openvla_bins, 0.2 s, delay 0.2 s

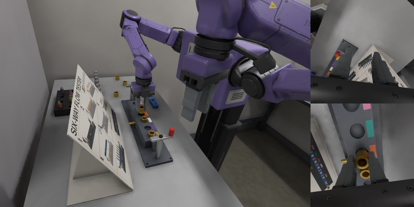R -62 18 803, -10 85 52, 94 -10 34, 27. L 88 14 382, -10 84 53, -73 30 -62, 41. Base. Camera 534, 10 -84 -53

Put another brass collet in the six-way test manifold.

127 133 131 128 128 128 0 128 128 128 128 128 128 110 128 128 128
